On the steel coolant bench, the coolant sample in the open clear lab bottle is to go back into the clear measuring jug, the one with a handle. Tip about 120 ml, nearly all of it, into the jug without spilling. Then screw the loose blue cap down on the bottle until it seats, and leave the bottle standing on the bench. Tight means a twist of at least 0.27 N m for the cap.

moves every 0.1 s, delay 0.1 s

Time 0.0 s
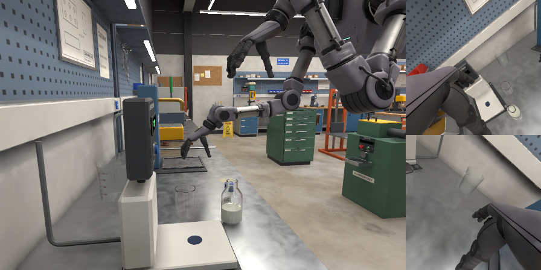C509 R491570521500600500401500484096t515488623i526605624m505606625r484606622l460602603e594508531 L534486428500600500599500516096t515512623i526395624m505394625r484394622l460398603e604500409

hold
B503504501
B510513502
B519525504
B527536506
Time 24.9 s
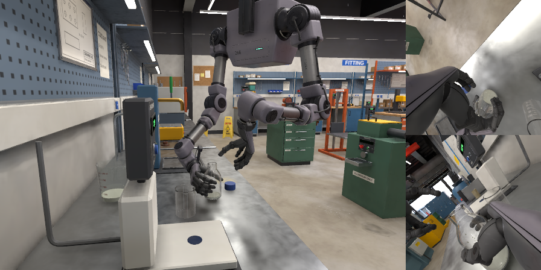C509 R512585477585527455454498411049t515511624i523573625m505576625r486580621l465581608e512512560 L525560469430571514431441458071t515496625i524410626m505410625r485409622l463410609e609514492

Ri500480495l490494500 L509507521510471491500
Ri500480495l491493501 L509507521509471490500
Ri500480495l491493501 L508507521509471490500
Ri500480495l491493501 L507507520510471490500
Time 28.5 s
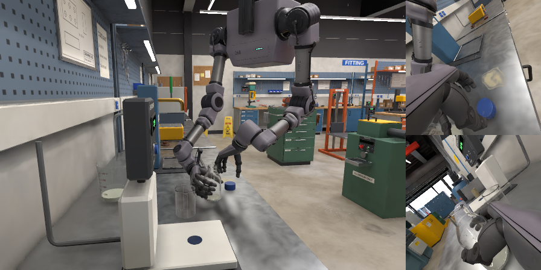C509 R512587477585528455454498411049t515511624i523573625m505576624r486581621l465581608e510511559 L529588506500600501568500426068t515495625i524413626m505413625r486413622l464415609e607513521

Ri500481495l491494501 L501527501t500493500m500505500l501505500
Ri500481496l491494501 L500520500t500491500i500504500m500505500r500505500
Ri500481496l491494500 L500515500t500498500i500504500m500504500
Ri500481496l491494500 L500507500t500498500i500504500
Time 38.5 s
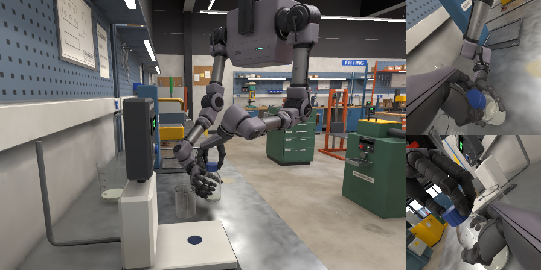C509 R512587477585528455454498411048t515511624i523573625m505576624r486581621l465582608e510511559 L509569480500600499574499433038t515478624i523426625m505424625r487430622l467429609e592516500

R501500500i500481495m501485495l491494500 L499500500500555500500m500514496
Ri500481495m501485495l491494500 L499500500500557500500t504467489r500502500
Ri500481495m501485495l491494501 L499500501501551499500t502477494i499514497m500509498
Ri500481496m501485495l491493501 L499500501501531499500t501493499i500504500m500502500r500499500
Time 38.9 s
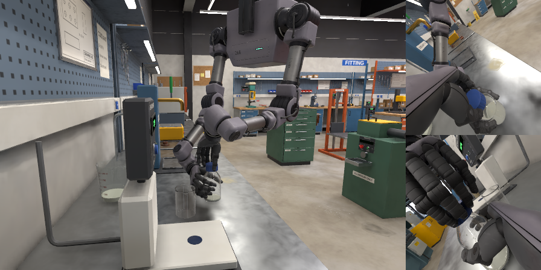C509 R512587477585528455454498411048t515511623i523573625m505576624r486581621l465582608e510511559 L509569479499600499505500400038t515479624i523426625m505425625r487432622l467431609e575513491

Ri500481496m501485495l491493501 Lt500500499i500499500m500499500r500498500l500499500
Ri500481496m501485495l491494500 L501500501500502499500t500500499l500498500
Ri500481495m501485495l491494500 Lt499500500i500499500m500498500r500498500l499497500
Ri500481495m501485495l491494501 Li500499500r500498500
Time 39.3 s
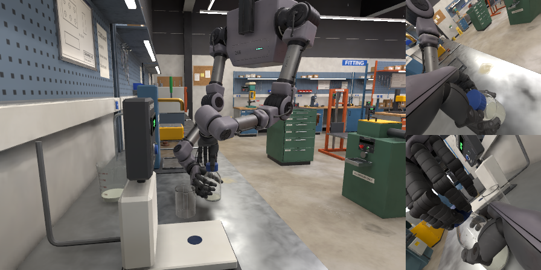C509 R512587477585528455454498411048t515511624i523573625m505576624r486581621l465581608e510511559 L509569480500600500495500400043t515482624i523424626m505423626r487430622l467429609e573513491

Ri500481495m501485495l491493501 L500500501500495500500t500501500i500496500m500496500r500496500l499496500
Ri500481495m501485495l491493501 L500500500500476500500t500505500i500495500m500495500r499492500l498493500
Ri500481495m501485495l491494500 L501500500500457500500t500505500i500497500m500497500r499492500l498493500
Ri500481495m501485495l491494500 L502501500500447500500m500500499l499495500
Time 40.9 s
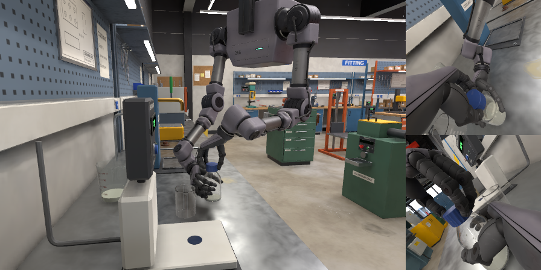C509 R512586477585528455454498411048t515511623i523573625m505576624r486581621l465581608e511511559 L509569480500600499574499433039t515479624i523426626m505425625r487430622l467429610e592516500

Ri500481496l491494501 L500500500500556499500t504465488
Ri500481496l491494500 L499500500501556499500t504467489
Ri500481495m501485495l491494500 L499500501501550499500t503477494i499514497m500509498
Ri500481495m501485495l491494500 L500499501501531499500t501493499i500504500m500502500r500499500l500499500
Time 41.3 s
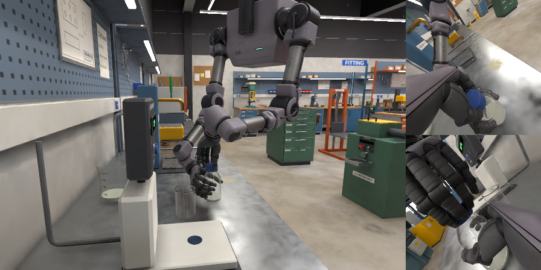C509 R512586477585527455454498411048t515511623i523573625m505576624r486581621l465581608e510511559 L508569479499600499506499400039t514479624i523426625m505425625r487433622l468432610e575513491

Ri500481495m501485495l491494501 L500500501500512499500t500499500i500499500m500499500r500498500l500498500
Ri500481496l491493501 Lt499500500i500499500
Ri500481496l491493501 Li500499500m500498500r500498500l500498500
Ri500481496l491494501 Lt499499499i500499500r500498500l500498500
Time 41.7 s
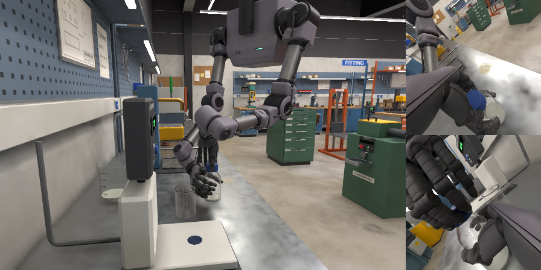C509 R512587477585528455454498411048t515511624i523573625m505576624r486581621l465581608e511511559 L509569480500600500495500400043t515482625i523425626m505423625r487431622l467430610e572513491

Ri500481495m501486495l491494501 Lt500501499i500497500m500497500r500497500l499497500
Ri500481495m501486495l491494500 Lm500498500
Ri500481495m501485495l491494500 L500500500500495500500t499501500r500497500l499497500
Ri500481496l491494500 L500500500500476500500t500504500i500498500m500498500r499494500l499494500
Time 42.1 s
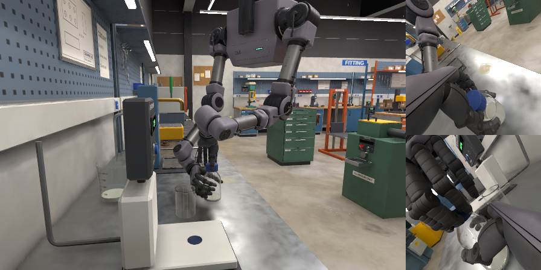C509 R512587477585528455454498411048t515511623i523573625m505576624r486581621l465581608e511511559 L508569480500600500498500400047t515484624i523422626m505421625r487428622l467427610e573513491

Ri500481496l491494501 L500500500500457500500t500504500m500499500r499492500l498493500
Ri500481496l491493501 L502500500500448500500t501502500
Ri500481495m501486495l491494501 L501500500500446501500m500501500r500497500
Ri500481495m501486495l491494501 L501500500500446501500
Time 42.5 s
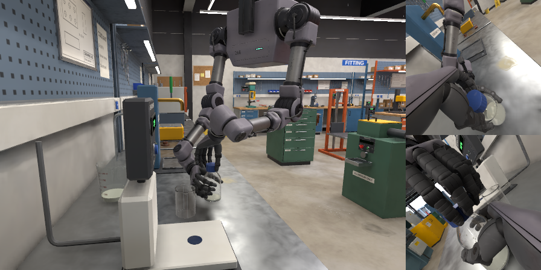C509 R512587477585528455454498411048t515511624i523573625m505576624r486581621l465581608e510511559 L508569480501600500561499421051t515487624i523421626m505420625r486420622l465420610e588516497

Ri500481495m501486495l491494500 L501500501500444501500t500497501i500502500m500502500r500502500l500501500
Ri500481496l491494500 L501500501500444501500t500494501i500505500m500505500r500505500l501504500
Ri500481496m501485496l491494500 L500500500500451501500t500495500m500505500
Ri500481496m501485496l491493501 L500500500499470501500t500495500i499506500m500505500r500505500l501504500
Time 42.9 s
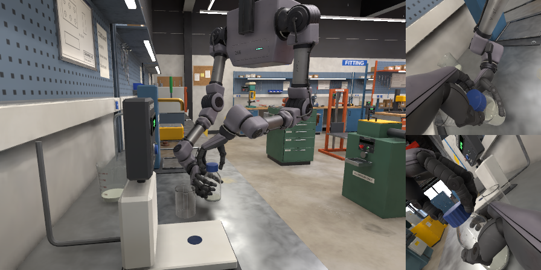C509 R512587477585528455454498411048t515511624i523573625m505576624r486581621l465581608e510511559 L509569480501600501598499479045t515483625i523423626m505423626r487423622l466423610e599516508

Ri500481495m501485495l491493501 L500500500499489501500t500499500i500501500m500501500r501506500l501504500
Ri500480495m501485495l491493501 Lt502484497i499508499m500504499l501505500
Ri500480495m501486495l491494501 Lt503470492i499514497m500507498
Ri500481495m501486495l491494501 Lt504463487i498520495m500511497
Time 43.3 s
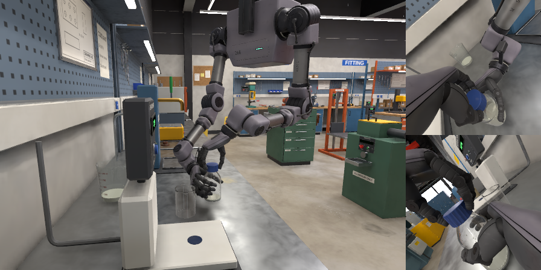C509 R512587477585528455454498411048t515511624i523573625m505576624r486581621l465581608e510511559 L508569480500600500600500496041t514480624i523425626m505424626r487430622l467428610e602514515

Ri500481495m501486495l491494500 Lt504465488
Ri500481495m501485495l491494500 L500500499500505500500t505465488i498522494m500514496r500502500l501503500
Ri500481496l491494500 L500500500500524500500
Ri500481496m501485496l491494501 L499500499499543500500t504471491i498519495m500512496
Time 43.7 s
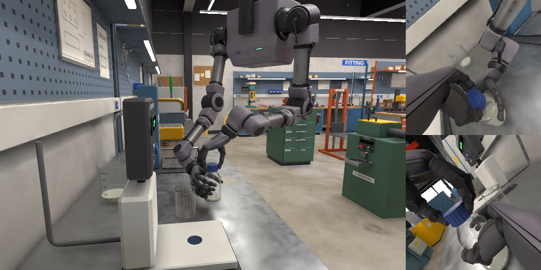C509 R512587477585528455454499411048t515511623i523573625m505576624r486581621l465581608e510511559 L509569480500600500600500490039t515478624i523425626m505424626r487431622l467431610e602515514

Ri500481496m501486496l491493501 L499500499500553500500t503473492i499517496m500511497
Rt501539491i500480495m501486495l491494501 L499500500500555499500t503475493i499516496
Ri500480495m501485495l491494501 L500500500500555499500t503476494i499515497m500510498
Ri500481495m501485495l491494500 L500500500501555500500t503477494i499514497m500509498
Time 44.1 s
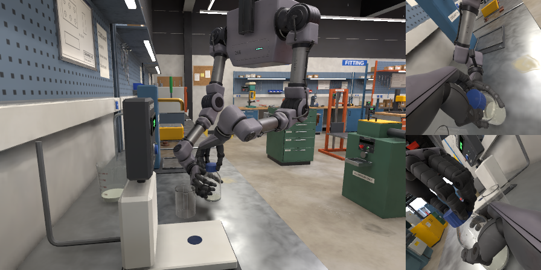C509 R512587477585528455454498411048t515511623i523573625m505576624r486581621l465581608e511511559 L508569480500600499566499425039t515479624i523426625m505425625r487432622l468432610e592516500

Ri500481496m501486496l491494500 L500500500501555499500t502478494
Ri500481496m501486496l491494500 L499499501501551499500t501484497i499509499m500506499
Ri500481496m501486496l491493501 L499499501500532499500t500495500i500503500m500502500
Ri500481495m501486495l491493501 L500500501t500499500i500499500m500499500
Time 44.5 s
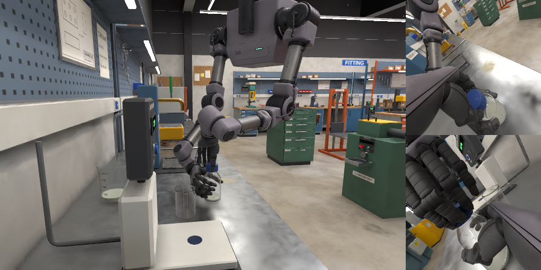C509 R512587477585528455454498411048t515511623i523573625m505576624r486581621l465582608e511511559 L508569480499600500499500400040t515480625i523426626m505425626r487432622l468432610e575513491

Ri500481495m501485495l491493501 Lt500500499r500499500l500499500
Ri500481495m501485495r500493500l491494501 Li500499500m500498500r500498500l500498500
Ri500481496m501486496r500493500l491494501 Lt500499500i500499500m500498500
Ri500481496m501486496l491494500 L500500500500495500500t500502500i500496500m500496500r500496500l499496500
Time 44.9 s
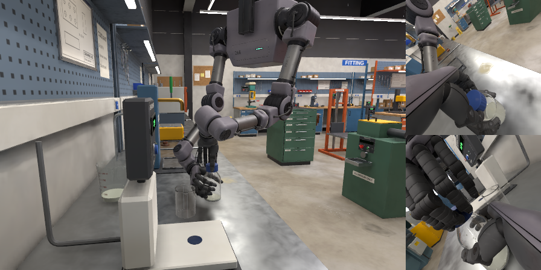C509 R512587477585528455454498411048t515511623i523573625m505576624r486581621l465582608e511511559 L508569480500600500495500400044t515483624i523424626m505424626r487431622l467431610e573513491

Ri500481496m501486496r500493499l491494500 L500500500500476500500t500506500i501495500m500495500r499492500l498492500
Ri500481495m501485495r500493499l491494500 L501500500500457500500t500505500i500497500m500497500r499491500l498490500
Ri500480495m501485495r500493499l491493501 L502500500500447500500t500502500m500500499
Ri500480495m501485495r500493499l491493501 L501500500501446501500t500499500
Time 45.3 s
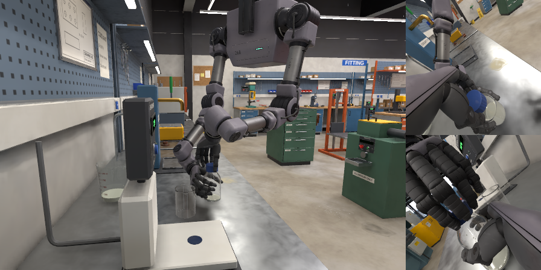C509 R512587477585528455454498411048t515511623i523573625m505576624r486581621l465582608e511511559 L508569480501600499545499411053t515488624i523420626m505419626r486422622l465421610e584515495

Ri500481495m501486495r500493499l491493501 L500500500500445501500m500501500
Ri500481495m501486495r500493499l491494501 L500500500500445501500t500496500i500502500m500502500r500502500l500501500
Ri500481496m501486496r500493499l491494501 L500500501500446501500t500494500i499506500m500505500r500505500l501504500
Ri500481496m501486496r500493499l491494501 L501499501500450501500t500491500i499509500m500508500l502508500
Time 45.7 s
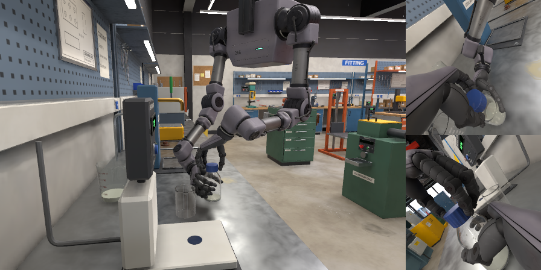C509 R512587477585528455454498411048t515511623i523573625m505576624r486581621l465582608e510511559 L508569480501600501595499469047t515484624i523422626m505422625r487423622l465421610e599516508

Ri500481496m501486496r500493499l491494500 L500499500499469501500t500495500i499506500m500505500r500505500l502509500
Ri500480495m501485495r500493499l491494500 L500500499499493501500t501500500i500502500m500501500r501506500l501504500
Ri500480495m501485495r500493499l491494500 L500500499499519500500t502485497i499508498m500503499l501502500
Ri500480495m501485495r500493499l491494501 L500500499499537500500t503471492i499515496m500507498
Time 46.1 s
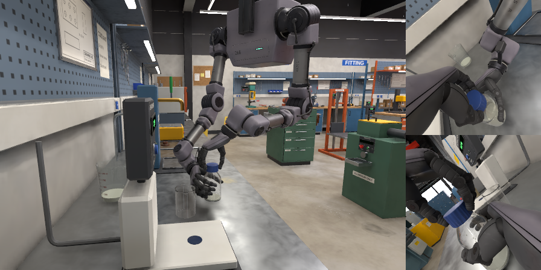C509 R512587477585528455454498411048t515511623i523573625m505576624r486581621l465582608e511511559 L509569480500600500599500485041t516481624i523425626m505424626r487430622l467429610e601515512

Ri500481495m501486496r500493499l491493501 L500500499500545500500t503463488i498520495m500510497
Ri500481495m501486495r500493499l491493501 L500500499500547500500t502466489i498520495
Ri500481496m501486496r500493499l491494501 L500500500500548500500t502465488i498522494m500513496r500502500l501503500
Ri500481496m501486496r500493499l491494500 L499500500501544500500
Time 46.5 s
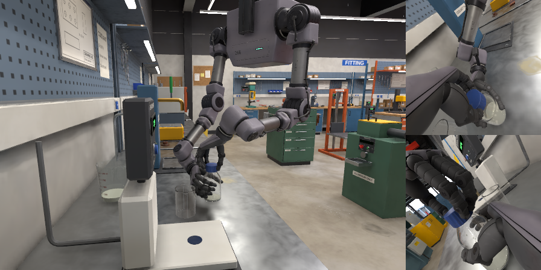C509 R512587477585528455454498411048t515511623i523573625m505576624r486581621l465582608e511511559 L509569480500600499569500428039t515478624i523426626m505424625r487431622l467430610e591516499

Ri500481496m501486496r500493499l491494500 L499500500501534499500
Ri500481495m501486496r500493499l491494500 L499499500500523499500
Ri500481495m501486496r500493499l491494501 L500499501500517500500
Ri500481495m501486495r500493499l491493501 L500500501500516500500
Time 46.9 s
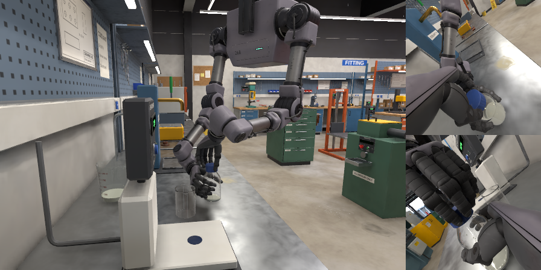C509 R512587477585528455454498411048t515511623i523573625m505576624r486581621l465582608e511511559 L509569480500600500537500407038t514478624i523426625m505424625r487433622l468432610e582515494

Ri500481496m501486496l491493501 L500500501500516500500
Ri500481496m501486496l491494501 L500500501500515499500
Ri500481496m501486496l491494501 L500499500501512499500
Ri500481496m501486496r500493500l491494500 L500499501501508500500
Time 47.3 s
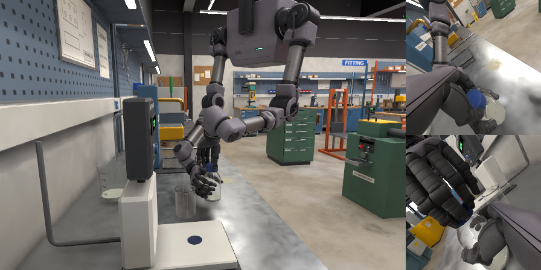C509 R512587477585528454453498412048t515511623i523573625m505576624r486581621l465582608e511511559 L508569480500600500518500402038t516478624i523426625m505425625r487433622l468432610e577514492

Ri500481495m501486496r500493500l491494500 L500500501500506500500
Ri500481495m501486496l491494500 L500500501500506500500
Ri500481495m501486496r500493499l491493501 L500499501500506500500
Ri500481496m501486496l491493501 L500499501500506500500
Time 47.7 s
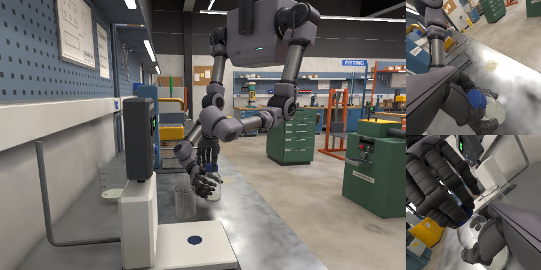C509 R512587477584528454453498412048t515511623i523573625m505576624r486581621l465581608e511511559 L508569480500600500510500401038t517479624i523426625m505425625r487433622l468432610e576514491

Ri500481496m501486496l491493501 L500499501500507500500
Ri500481496m501486496r500493499l491494501 L500499501500507500500
Ri500481496m501486496r500493499l491494501 L500500501500506500500t498466488
R500500500500500500500i500481496m501486496r500493499l491494501 L500500500500498500500
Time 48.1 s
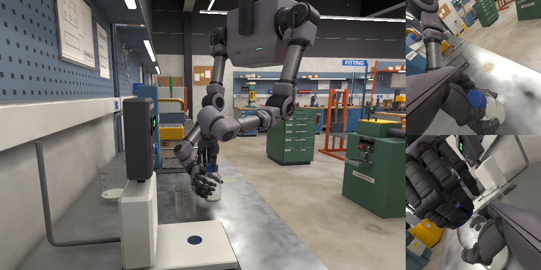C509 R512587477584528454453498412048t515511623i523573625m505576624r486581621l465582608e511512559 L508569480500600500503500400038t518479624i523426625m505425625r487433622l468432610e574513491

Ri500481495m501486496r500493499l491494500
Ri500481495m501486496r500493499l491494500
Ri500481495m501486496r500493499l491494500
Ri500481496m501486496r500493499l491494501
